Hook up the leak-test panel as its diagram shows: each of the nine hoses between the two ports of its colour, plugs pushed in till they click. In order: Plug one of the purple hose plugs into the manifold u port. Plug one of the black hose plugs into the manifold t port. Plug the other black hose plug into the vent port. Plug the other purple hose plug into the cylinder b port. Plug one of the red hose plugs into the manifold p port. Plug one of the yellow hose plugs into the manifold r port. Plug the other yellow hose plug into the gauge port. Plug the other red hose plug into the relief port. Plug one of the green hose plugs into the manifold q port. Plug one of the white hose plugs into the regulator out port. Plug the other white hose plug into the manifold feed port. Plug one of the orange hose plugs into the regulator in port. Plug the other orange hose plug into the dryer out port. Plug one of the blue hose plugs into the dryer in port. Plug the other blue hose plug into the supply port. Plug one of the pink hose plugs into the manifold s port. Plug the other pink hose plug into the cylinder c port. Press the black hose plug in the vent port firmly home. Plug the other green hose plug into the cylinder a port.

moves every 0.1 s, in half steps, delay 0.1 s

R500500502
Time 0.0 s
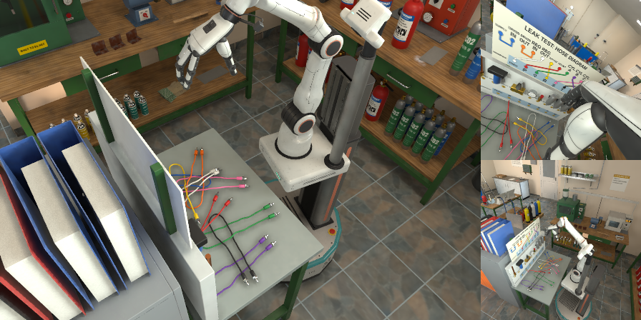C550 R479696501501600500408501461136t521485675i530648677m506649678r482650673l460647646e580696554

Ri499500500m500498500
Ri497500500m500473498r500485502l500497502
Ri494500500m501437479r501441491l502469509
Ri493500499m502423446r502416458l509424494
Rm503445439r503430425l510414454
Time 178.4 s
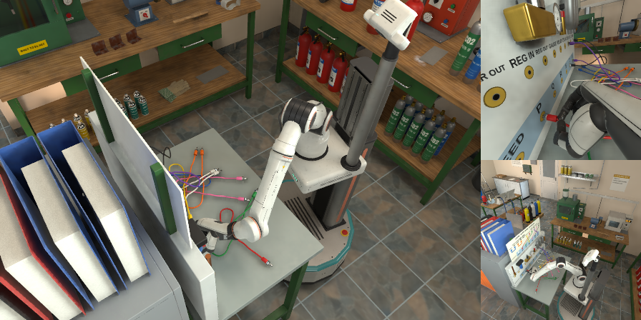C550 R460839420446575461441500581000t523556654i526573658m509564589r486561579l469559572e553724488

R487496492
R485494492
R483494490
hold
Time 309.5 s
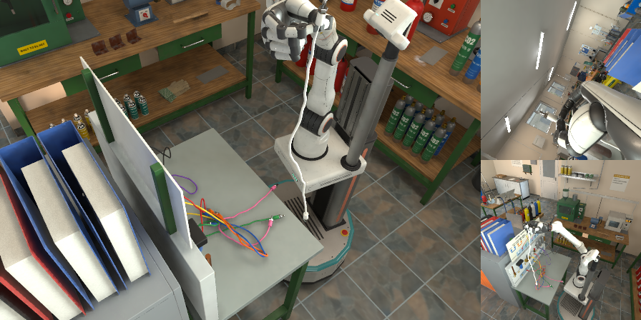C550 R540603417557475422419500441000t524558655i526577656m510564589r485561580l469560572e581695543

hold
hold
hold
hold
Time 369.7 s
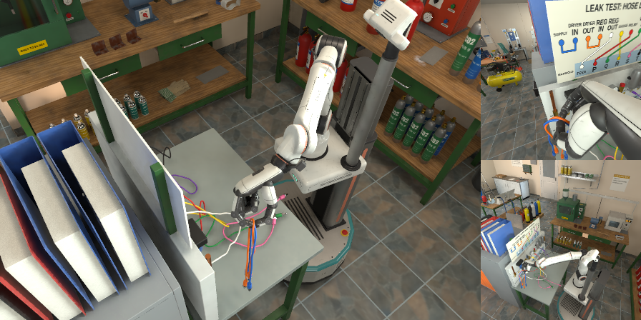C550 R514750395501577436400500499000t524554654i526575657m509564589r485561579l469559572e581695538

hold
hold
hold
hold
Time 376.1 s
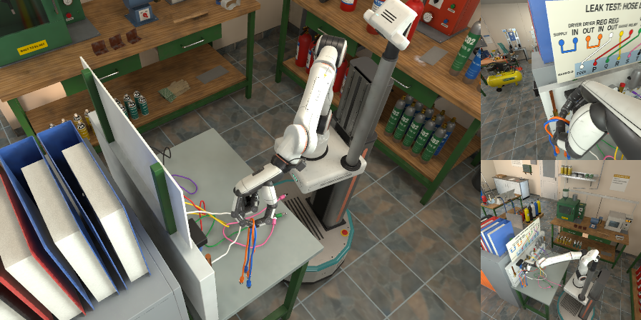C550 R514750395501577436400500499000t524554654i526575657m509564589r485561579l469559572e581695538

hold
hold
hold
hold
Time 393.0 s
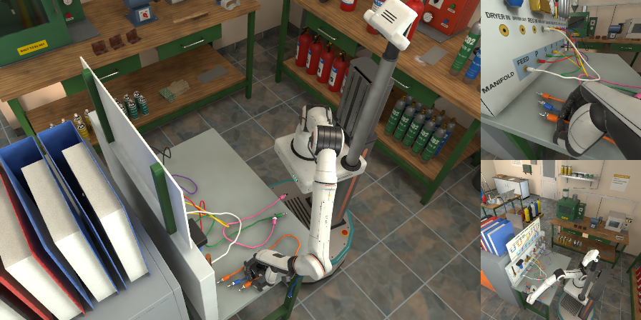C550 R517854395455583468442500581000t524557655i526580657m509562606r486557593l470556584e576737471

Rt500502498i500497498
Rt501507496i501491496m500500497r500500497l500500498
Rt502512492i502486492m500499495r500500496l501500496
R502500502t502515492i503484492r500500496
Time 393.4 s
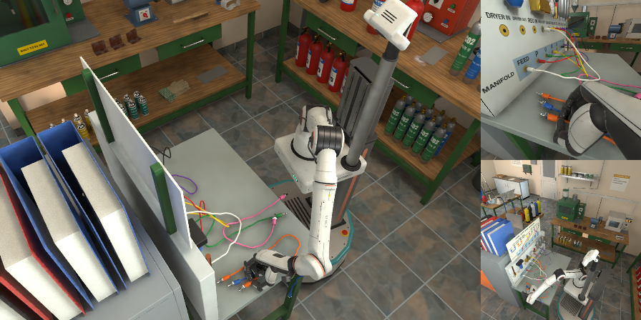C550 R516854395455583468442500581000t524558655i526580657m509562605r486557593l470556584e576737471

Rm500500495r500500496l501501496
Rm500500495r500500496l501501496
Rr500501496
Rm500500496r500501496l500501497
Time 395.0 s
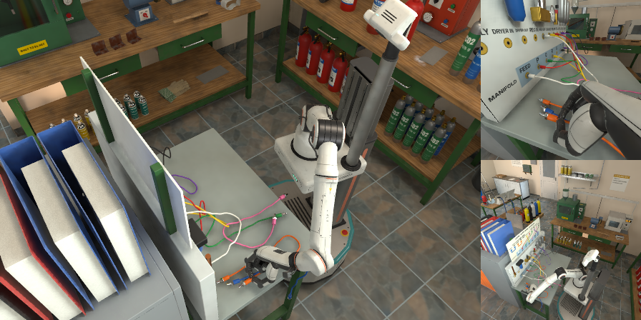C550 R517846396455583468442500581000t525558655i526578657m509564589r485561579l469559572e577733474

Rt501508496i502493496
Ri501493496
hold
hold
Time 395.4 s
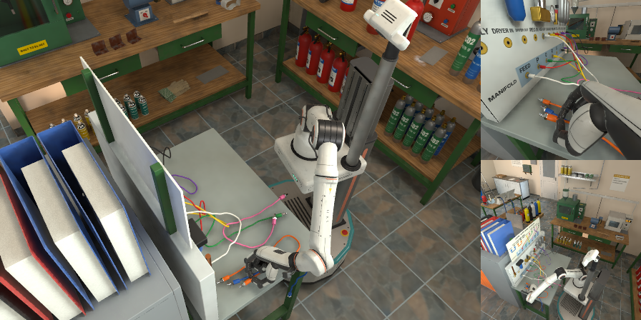C550 R517846395455583468442500581000t525558655i527578657m509564589r485561579l469559572e577733474

hold
hold
hold
R500472502
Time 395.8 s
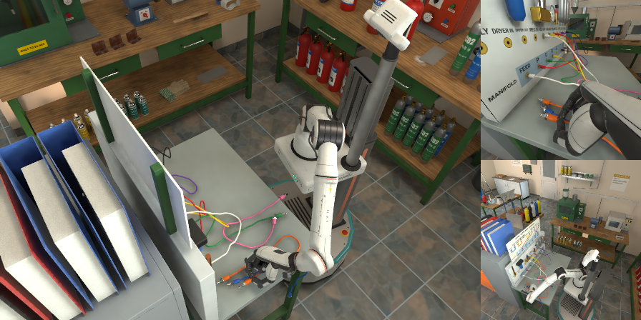C550 R517846395455583468442500581000t525558655i526578657m509564589r485561579l469559572e577733474

R501444504
R505420511t501509495i502491496
R506412519500500502500i502492496
R502406533t501510494i502491495
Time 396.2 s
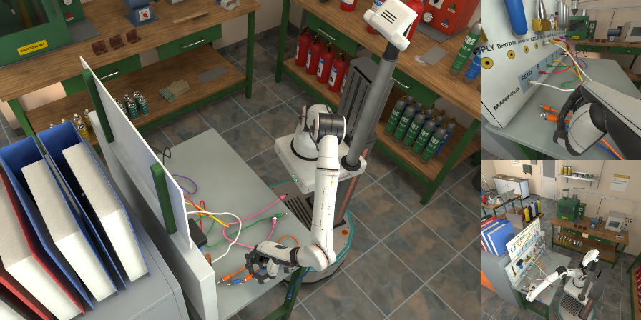C550 R517836396455583467442500581000t525558655i526578657m509564589r485561579l469559572e577727478

R496408546t501512494i502489494
R478418558500502502500t501513493i502488493
R459426563t501515492i502486493
R445434565500502502500t502516491i503485492
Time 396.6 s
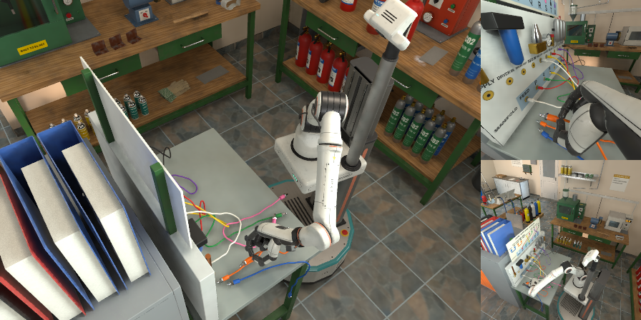C550 R515816405454582466442500581000t525558655i527578657m509564589r485561579l469559572e578714491

R441438567500500502500
R439444567500500502500i502485491
R433454568499502504500
R425480567
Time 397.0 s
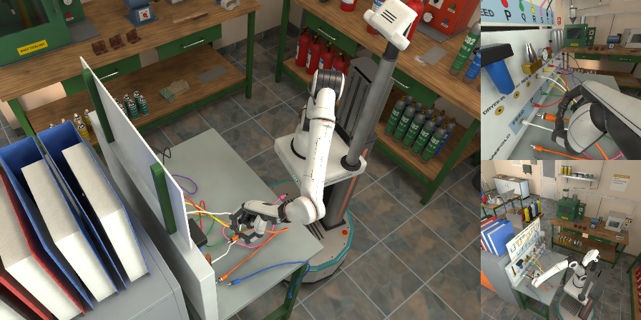C550 R503803419453581465441501581000t528558656i531578657m509564589r485561579l469559572e575705506

R420508560t500515492i500486492
R417526550499502504500t501516491
R421532536i503485492
R429524515
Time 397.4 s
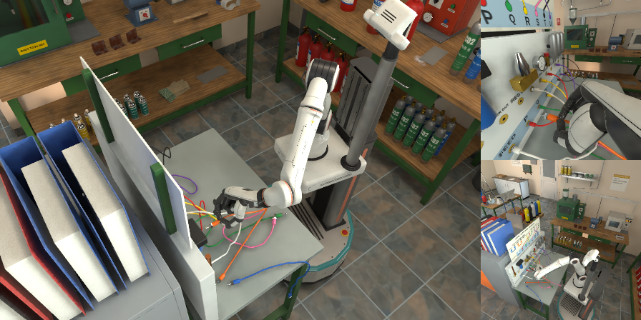C550 R485803431452580465441500581000t525558656i526578657m509564589r485561579l469559572e571702513

R441512492i503485491
R450504479
R457500474
R461498475
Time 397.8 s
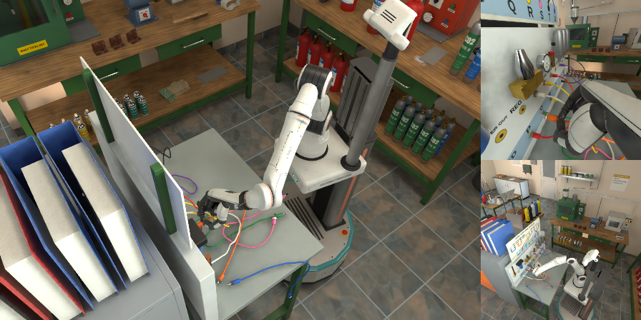C550 R471807431452580465442500581000t525558656i526578657m509564589r485561579l469559572e565706508

R468498480
R483498488
R496498497
hold
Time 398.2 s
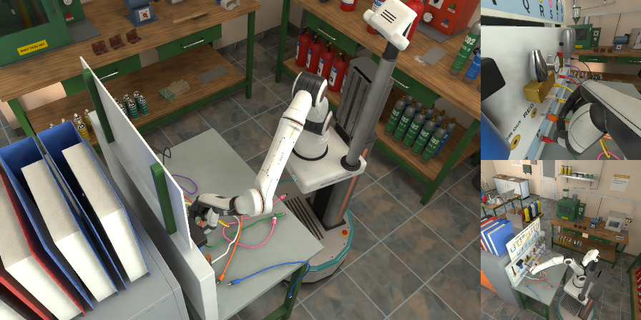C550 R464807426451580466442500581000t525558656i526578657m509564589r485561579l469559572e561709504

hold
hold
R496494499500494500500
R490488497500490500500
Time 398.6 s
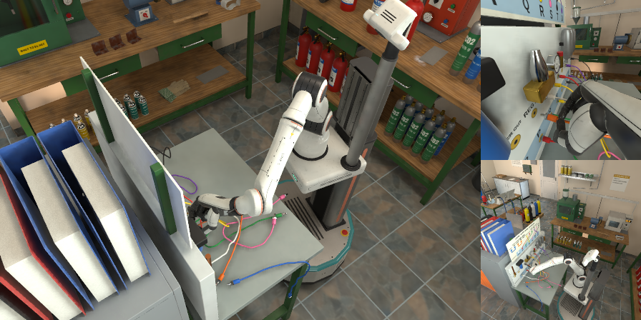C550 R464807426451580465442500581000t525558656i526578657m509564589r485561579l469559572e561709504

R490488497498490500500
R492492497
R494494497500498500500
R494496497
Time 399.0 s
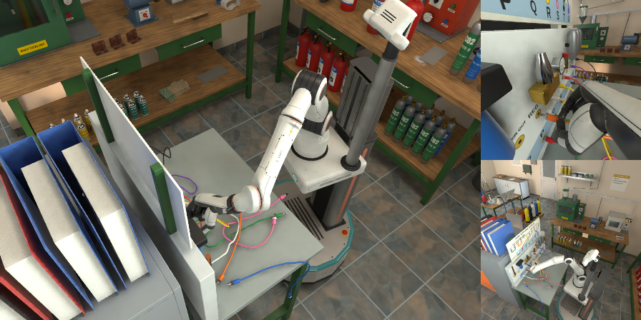C550 R462805424454580462437500578000t525558656i526578657m509564589r485561579l469559572e561708505

R494498499
R496498499
R498496500
hold
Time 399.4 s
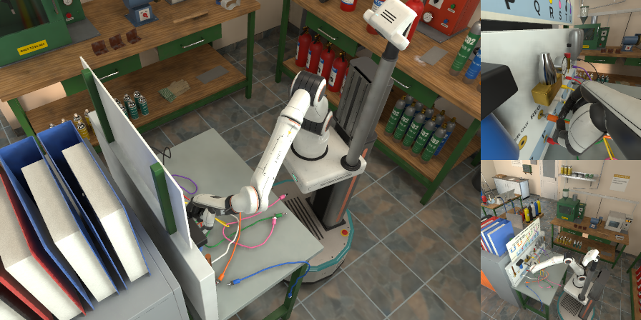C550 R461805423454580462437500577000t525558656i526578657m509564589r485561579l469559572e560709505

hold
hold
hold
hold
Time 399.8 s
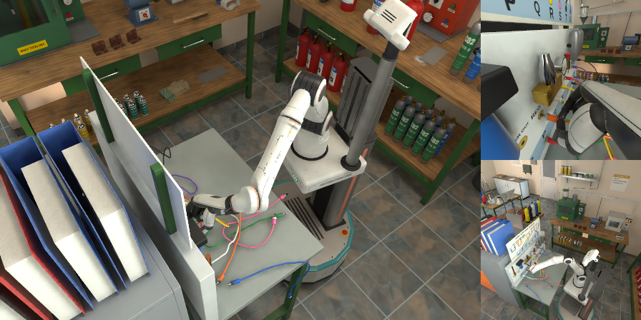C550 R461805423454580462437500577000t525558656i526578657m509564589r485561579l469559572e561709505

hold
hold
hold
hold
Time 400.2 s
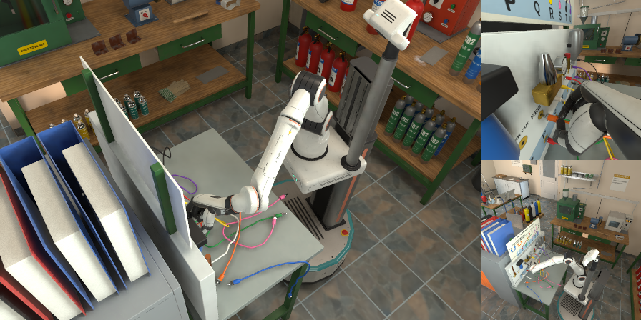C550 R461805423454580462437500577000t525558656i526578657m509564589r485561579l469559572e561709505

hold
hold
hold
R498500500497502504500
R496502499495506505500t503521487i504481488
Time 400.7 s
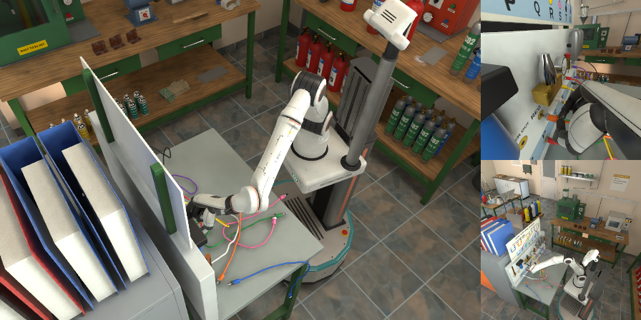C550 R461805423454580462437500577000t525558655i526578657m509564589r485561579l469559572e561709505

R494504497495508505500t503522486i504480487
R493504495495508505500i504479487
Rt503522487
hold
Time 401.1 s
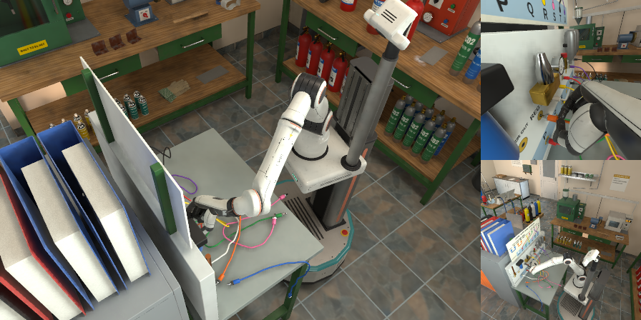C550 R461806423448577462441500581000t525559655i527578657m509564589r485561579l469559572e560710503

hold
hold
hold
R496496501
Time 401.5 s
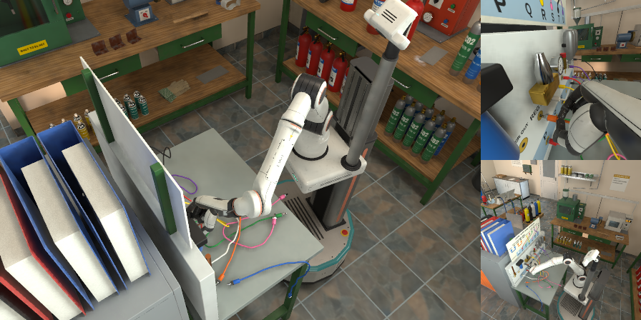C550 R461806423448576462441500581000t525559655i527578657m509564589r485561579l469559572e560710503

R499494504
R505494509
R509492509
Rt502520488i503481488
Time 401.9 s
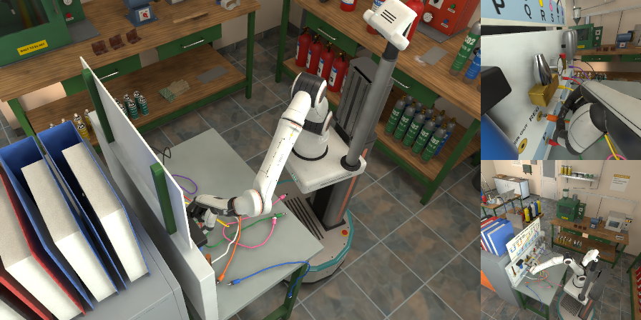C550 R462805424448576462441500581000t525559655i527578657m509564589r485561579l469559572e561709503

R503496504t501516490i502485491m500500499r500501499l500501499
Rt501512493i502489494m500501498r500501498
R501498504t501511494i502490495m500500499r500500499
Rl501499501
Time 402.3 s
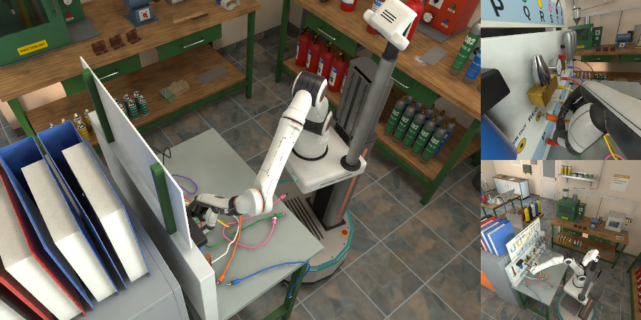C550 R462805424448577462441500581000t526558655i528578657m509565587r486562578l468560571e561709504

Rm500500501
Rm500500501r500500501
hold
hold
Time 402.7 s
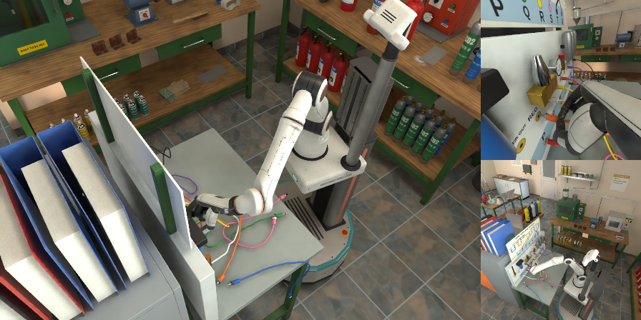C550 R462805424448577462441500581000t525558656i527578657m509564588r486561579l469559572e562709504

hold
hold
R501496504
hold
hold
R502498502
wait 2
R500500500
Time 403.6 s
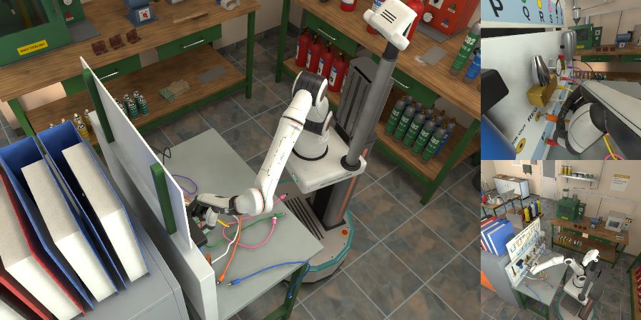C550 R462805424448577462441500581000t525558656i527578657m509564588r486561579l469559572e562709504

R498502498
R496502497
R496500497
R496498499
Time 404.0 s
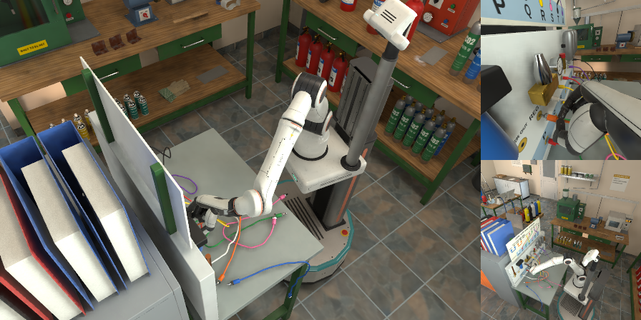C550 R462805423448577462441500581000t525558656i527578657m509564588r486561579l469559572e561709503

R496496499
hold
hold
hold
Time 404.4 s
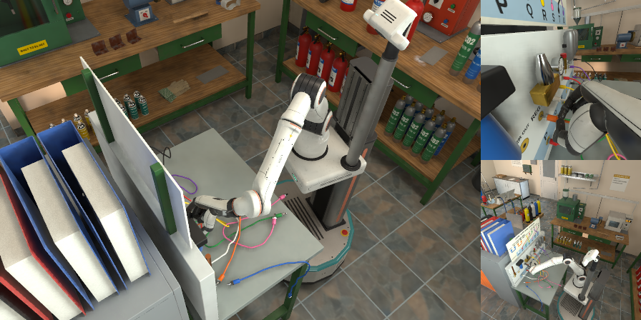C550 R461805423448577462441500581000t525558656i527578657m509564588r486561579l469559572e561710503

hold
hold
hold
hold
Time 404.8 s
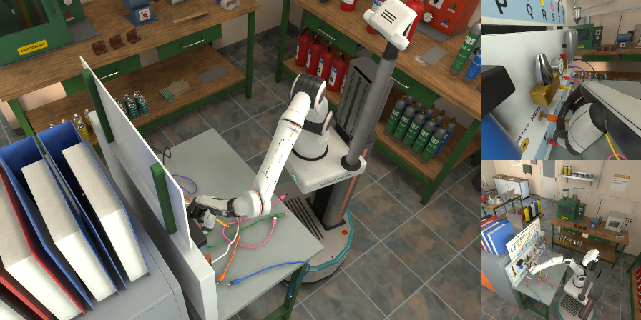C550 R461805423448577462441500581000t525558656i527578657m509564588r486561579l469559572e561710503

hold
hold
hold
R500500502
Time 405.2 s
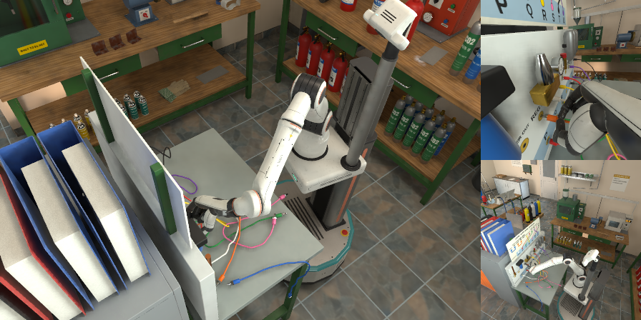C550 R461805423448577462441500581000t525558656i527578657m509564588r486561579l469559572e561710503

R498500502
R498502502
R498502502
R498500502t501513493i502487493
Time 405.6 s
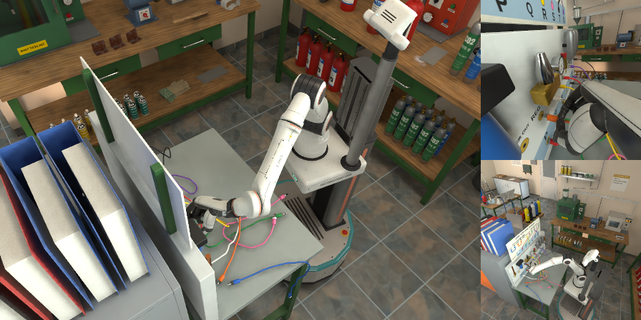C550 R461806423448577462441500581000t525558656i527578657m509564588r486561579l469559572e560710502

Rt501515491i502485491
Rt501517490i502483490
Rt502519489i503482489
Rt502517490i502484490
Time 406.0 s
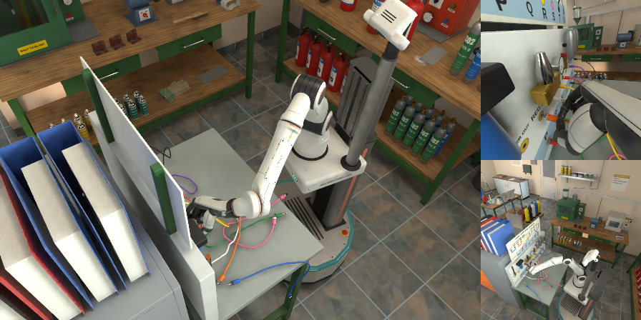C550 R460806423448577462441500581000t527558656i530578657m509564588r486561579l469559572e560710502

Rt500520488i500482489
hold
Rt502516490i503485491r500500499
Rt502516491
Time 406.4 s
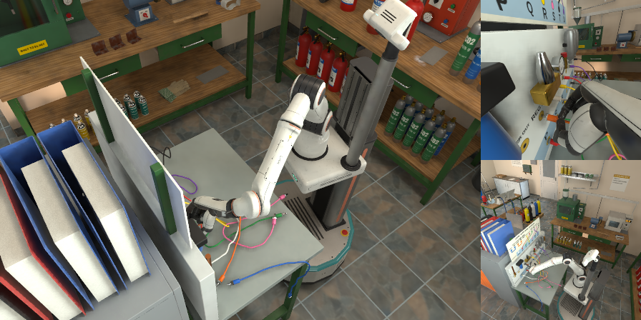C550 R460806423448577462441500581000t525559655i526578657m509564588r486561579l469559572e560710502

Rt501512493i502489494
Rt501511494i502490495
hold
hold
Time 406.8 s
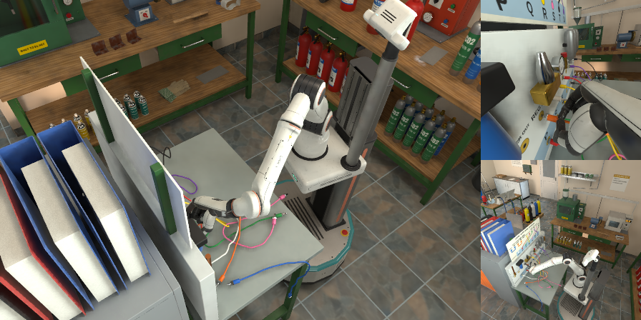C550 R460806423448577462441500581000t525558656i526578657m509564588r486561579l469559572e560710502

hold
hold
hold
hold
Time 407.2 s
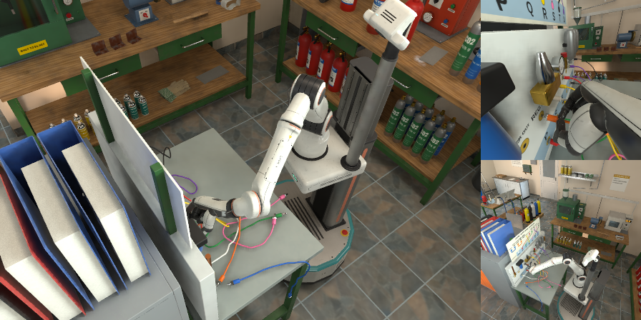C550 R460806423448577462441500581000t525558656i526578657m509564588r486561579l469559572e560710502

R500498500498502502500
R498498498497502506500
R494496497t502513492i503488493
R492498497498500502500t502515491i503486492r499500500
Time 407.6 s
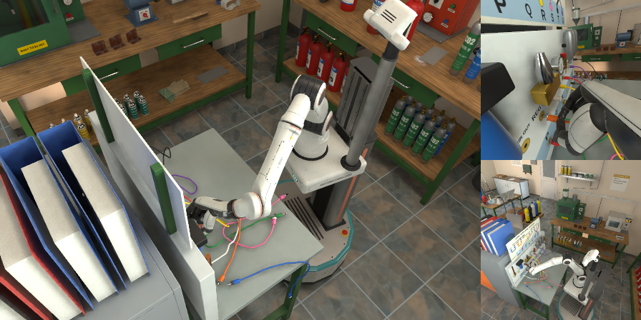C550 R460806422446575462442500581000t525558655i526578657m509564588r486561579l469559572e560711502

R488496496t502517490i503484491
R490498497t502520489i503482489
R491496495t502521487i503480488
R487498492t502522486i503479487
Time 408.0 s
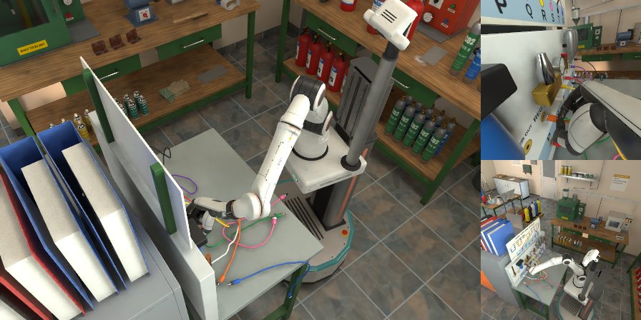C550 R459806421446574461442500581000t524559655i526578657m509564588r485561579l469559572e560711501

R485498494
R483496492t503522487
R483498490
R485500492
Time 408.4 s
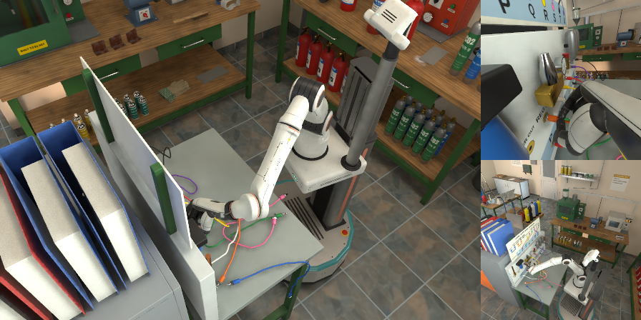C550 R458806421446574461442500581000t525559655i526578656m509564588r485561579l469559572e559712501

R485498492
R487498492
R492498497
R500498502
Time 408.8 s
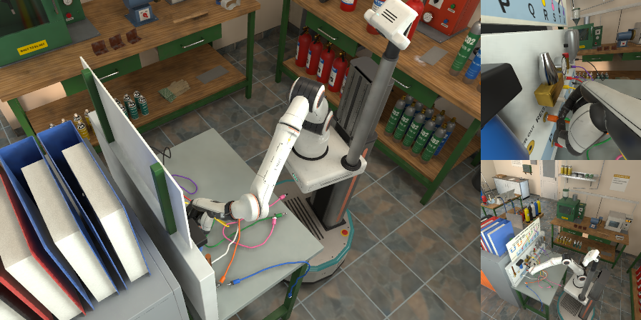C550 R458806421445574461442500581000t525559655i526578656m509564588r485561579l469559572e559712500

R503498504t503522487
R507498505
Rt503520488i504481489
R503498504t502516491i503485492m500500499r500501499l500501499
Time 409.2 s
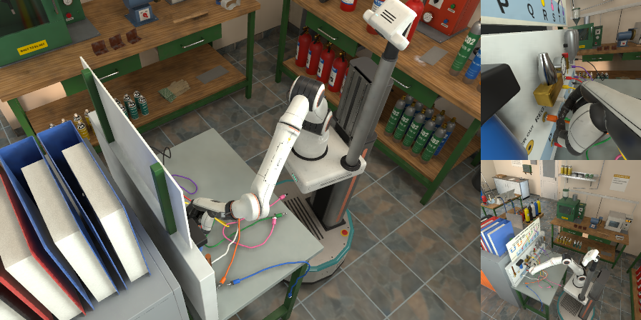C550 R458806421446574461442500581000t525559655i527578657m509564588r485561579l469559572e559711501

Rt502515491i503486492
Rt501517490i502484491m500500501l501500500
Rt499515491i498486492m500500501
Rt501513492i501488493
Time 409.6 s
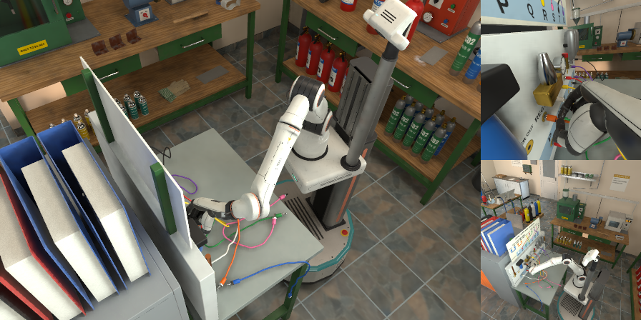C550 R458806421446574461442500581000t525559656i526578657m509564588r485562579l468560571e559711501

Rt502515491i503486492
Rt502517490i503484491
Rt503519488i504482489
Rt503521487i504480488
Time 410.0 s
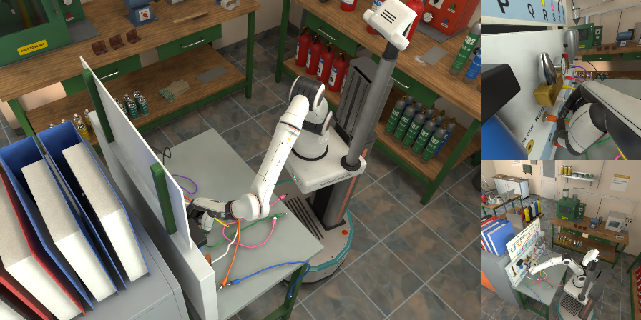C550 R458806421446574461442500581000t525558656i526578657m509564589r485562579l469560571e559711501

Rt503522486i504479487
hold
hold
hold
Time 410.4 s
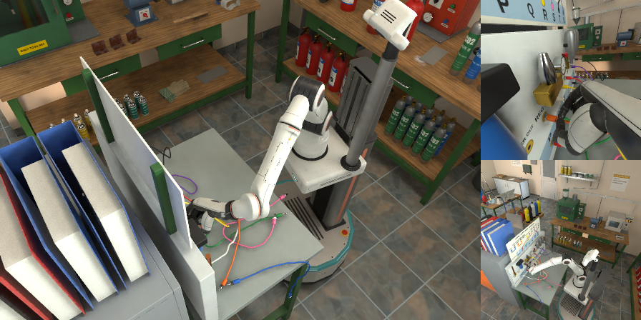C550 R458806421446574461442500581000t526559656i527578657m509564589r485562579l469560571e559711501

hold
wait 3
Rr500500501
Rt502516489i502485490m500499503r500499502l501499502
Rt500501496i500498496m500498510r501495505l501499505
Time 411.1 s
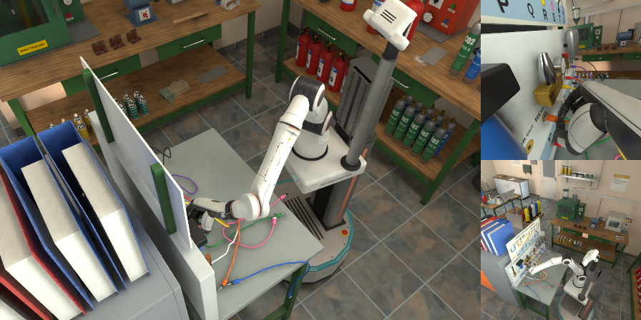C550 R458806421446574461442500581000t526559656i528578657m509564589r485562579l469560572e559711501

Rt498488499i497510499m500499510r500497511l502496508
Rt497485500i495512500m500498511r500498507l501498506
Rt498485501i496512501m499500508r500499504
Rt500494500i499505500m500499505r500500503l500500502
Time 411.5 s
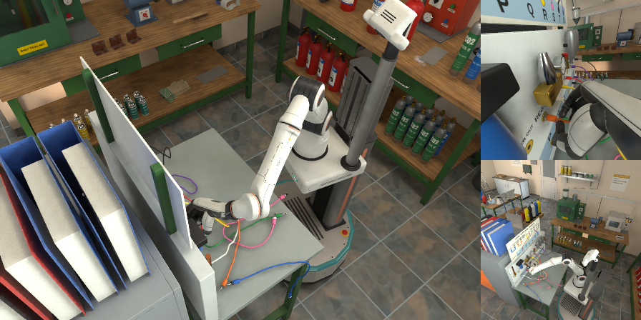C550 R459806421446574461442500581004t524549654i526586656m509562600r486558589l470556579e559711501

Ri500501500m500500502r500500503l500500502
R501498504i500499500m500500501r500500503l500500502
R511484509t500501500r500500503l500500502
R524468519l500500502
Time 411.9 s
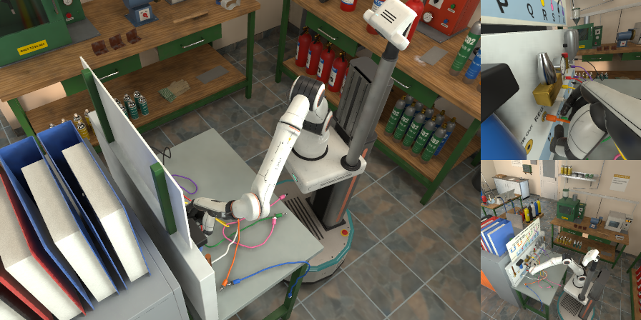C550 R459806421446574461442500581012t524543654i525591657m509561605r486557592l469556582e560711501

R539458529
R551456539l501499501
R567460543500498498500l501499501
R575470542502496498500
